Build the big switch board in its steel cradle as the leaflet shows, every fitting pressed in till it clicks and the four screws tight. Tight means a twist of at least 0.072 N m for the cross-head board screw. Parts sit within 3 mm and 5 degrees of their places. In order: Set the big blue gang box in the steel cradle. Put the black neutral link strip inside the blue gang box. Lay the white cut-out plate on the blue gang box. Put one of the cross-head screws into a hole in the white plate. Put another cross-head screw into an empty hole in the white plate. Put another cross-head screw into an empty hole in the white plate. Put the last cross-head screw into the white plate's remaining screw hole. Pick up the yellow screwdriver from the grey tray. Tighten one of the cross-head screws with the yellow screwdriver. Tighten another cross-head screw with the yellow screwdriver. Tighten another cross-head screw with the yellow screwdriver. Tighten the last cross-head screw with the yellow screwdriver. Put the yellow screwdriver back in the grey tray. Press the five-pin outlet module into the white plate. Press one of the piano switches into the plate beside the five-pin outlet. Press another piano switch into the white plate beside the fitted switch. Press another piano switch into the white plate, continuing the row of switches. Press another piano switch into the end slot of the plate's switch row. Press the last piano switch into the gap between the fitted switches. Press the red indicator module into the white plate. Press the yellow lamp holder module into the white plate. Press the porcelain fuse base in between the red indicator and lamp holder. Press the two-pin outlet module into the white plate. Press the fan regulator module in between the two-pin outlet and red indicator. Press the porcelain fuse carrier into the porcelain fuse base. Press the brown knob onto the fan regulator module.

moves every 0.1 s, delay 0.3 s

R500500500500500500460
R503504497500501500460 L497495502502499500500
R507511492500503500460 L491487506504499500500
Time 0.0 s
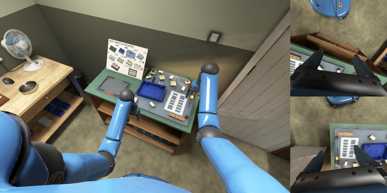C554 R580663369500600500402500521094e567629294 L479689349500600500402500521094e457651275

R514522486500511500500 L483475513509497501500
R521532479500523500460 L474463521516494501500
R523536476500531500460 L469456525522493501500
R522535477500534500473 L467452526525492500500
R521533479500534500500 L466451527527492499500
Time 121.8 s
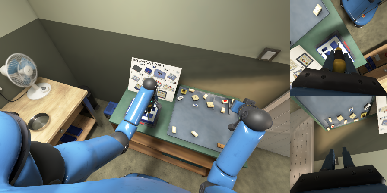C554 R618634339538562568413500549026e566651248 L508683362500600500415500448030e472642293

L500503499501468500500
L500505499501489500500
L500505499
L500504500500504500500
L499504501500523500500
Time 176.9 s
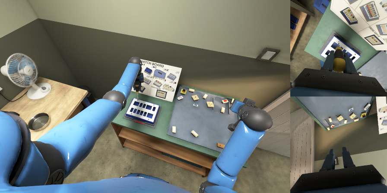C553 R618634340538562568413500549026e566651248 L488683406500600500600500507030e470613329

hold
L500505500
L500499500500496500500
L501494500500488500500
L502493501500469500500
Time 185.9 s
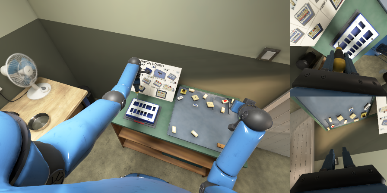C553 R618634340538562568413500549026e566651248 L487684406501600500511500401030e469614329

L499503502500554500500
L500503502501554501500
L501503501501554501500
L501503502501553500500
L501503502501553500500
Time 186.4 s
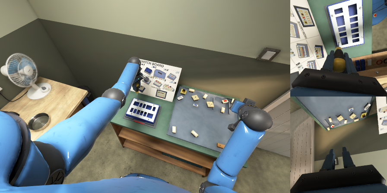C553 R618634340538562568413500549026e566651248 L487684407501600499424500435030e469611330

L501503502501554500500
L501503501501554500500
L502503501501554500500
L502503501501554500500
L502503500501553499500
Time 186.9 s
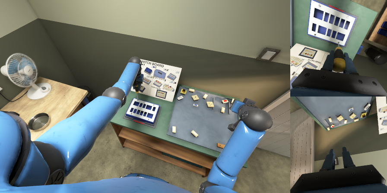C553 R618634340538562568413500549026e566651248 L487684407500600499405500530030e470610331

L502503500501553499500
L502503499501554499500
L502503499501554499500
L502503499500554499500
L501503499500554499500
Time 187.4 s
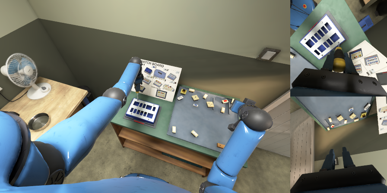C553 R618634340538562568413500549026e566651248 L488684406499600499474500597030e470611331

L501503498500554499500
L501503498500554499500
L500503498500554499500
L500503498500553499500
L500503498499550499500
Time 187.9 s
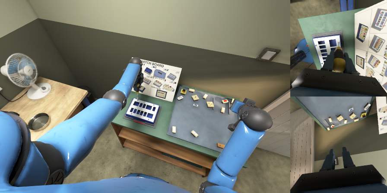C553 R618634339538562568413500549026e566651248 L488684406499600500569500573030e470613329

L500503499499532499500
hold
hold
hold
L501498499500496500500
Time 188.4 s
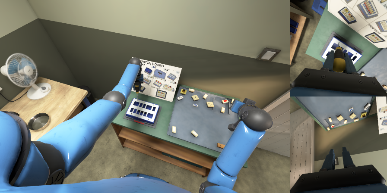C553 R618634340538562568413500549026e566651248 L488684406500600500600500504030e469614329

L501494499500489500500
L501494500499471499500
L501497500499452499500
L501498500500445500500
L501498501500444501500
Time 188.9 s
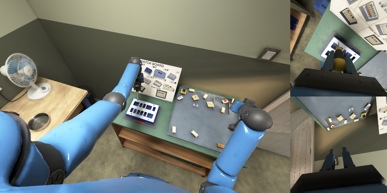C554 R618634339538562568413500549026e566651248 L488683405500600500598500518030e469615327

L501499501500444500500
L501500502500444500500
L500500501500443500500
L499500501500443500500
L499500501500444500500
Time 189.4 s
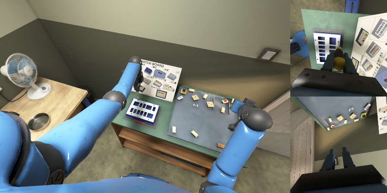C554 R618634339538562568413500549026e566651248 L488682406500600500534500594030e470613329

L499500501500444500500
L499500501500443500500
L498500500500443500500
L498500500500443500500
L498500500500444500500
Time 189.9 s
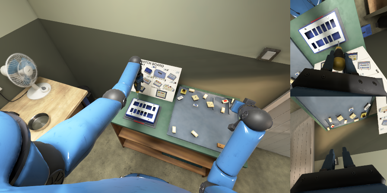C554 R618634339538562568413500549026e566651248 L488682407500600500432500574030e470612330

L498500500500444500500
L498500499500443500500
L498500498500443500500
L499500498500444500500
L499500498500444500500
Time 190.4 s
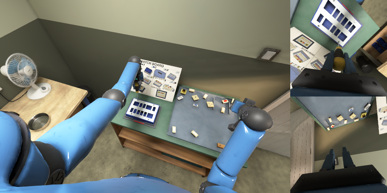C554 R618634339538562568413500549026e566651248 L487682407500600500403500474030e469612330

L500499498500443500500
L500499499500443500500
L500499499500448500500
L500502499500468500500
L500505499500489500500
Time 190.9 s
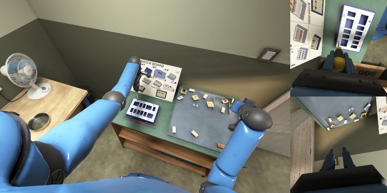C554 R618634339538562568413500549026e566651248 L487682406500600500478500402030e469614328

L499506499
L499507499500504500500
L499507500500523500500
L499508501500543500500
L499508502500551501500
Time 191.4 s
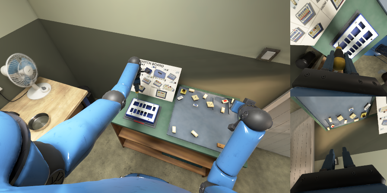C553 R618634340538562568413500549026e566651248 L487683406500600500517500401030e469613329

L500508502500553501500
L500508502500554500500
L500508502500554500500
L500508501501554500500
L500507501501554500500
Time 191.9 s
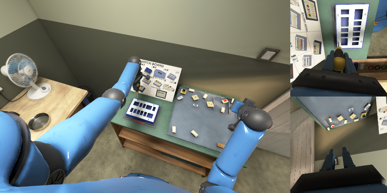C553 R618634340538562569413500549026e566651249 L487683407500600500439500421029e469611331

L501507501501553500500
L501507501501553500500
L501507501501554500500
L502507501501554500500
L502507501501553500500
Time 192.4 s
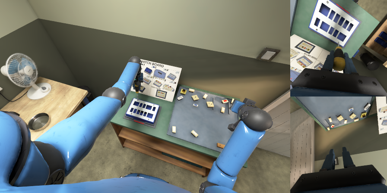C553 R618634340538562569413500549026e566651249 L487683407500600500400500509030e469610331

L501507500501554500500
L501507500501554499500
L501507500500554499500
L501507499500554499500
L501507499501554499500
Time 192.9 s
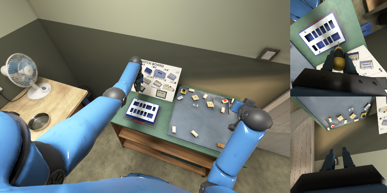C553 R618634340538562568413500549026e566651248 L488683407499600500456500590029e470610331

L501507498501554499500
L501507498500554499500
L500507499500553499500
L500507499500554499500
L500507499500554499500
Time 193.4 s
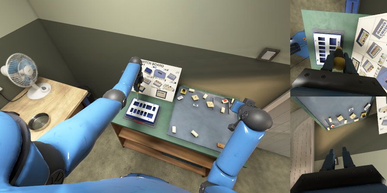C553 R618634340538562568413500549026e566651248 L488683406500600500553500585029e470612330

L500507499500550499500
L500507499500531499500
L500507499500512499500
hold
hold
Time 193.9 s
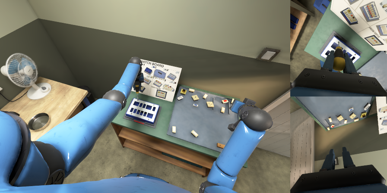C553 R618634340538562568413500549026e566651248 L488683406500600500600500508029e470613330

L501506499500495500500
L501504499500491500500
L500497500500493499500
L500490500499494499500
L501489500499481499500
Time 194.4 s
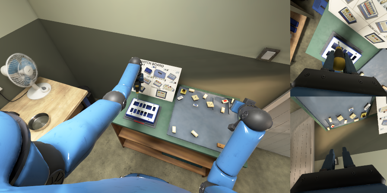C553 R618634340538562568413500549026e566651248 L488683406499600501600501508029e470614329

L501494500500464500500
L501498500500452501500
L502498500500447500500
L501498501500445500500
L500499502500445500500
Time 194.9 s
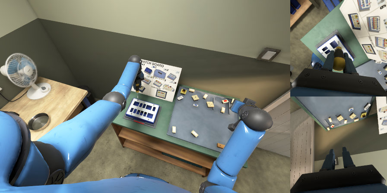C554 R618634339538562568413500549026e566651248 L488680405500600500587500549029e469614328

L500499502500445500500
L500498501500445500500
L499498501500445500500
L499498500500445500500
L499498500500445500500
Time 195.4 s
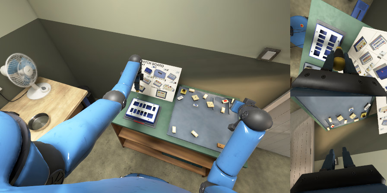C554 R618634339538562568413500549026e566651248 L488680406500600500500500600029e470613328

L499499501500445500500
L498499501500445500500
L498499500500445500500
L498498499500444500500
L498498499500444500500
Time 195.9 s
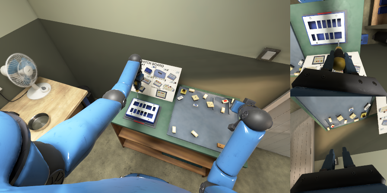C554 R618634339538562568413500549026e566651248 L488679407500600500413500549029e469613329

L498499499500445500500
L499499498500445500500
L499498498500445500500
L500498499500445500500
L500498499500445500500
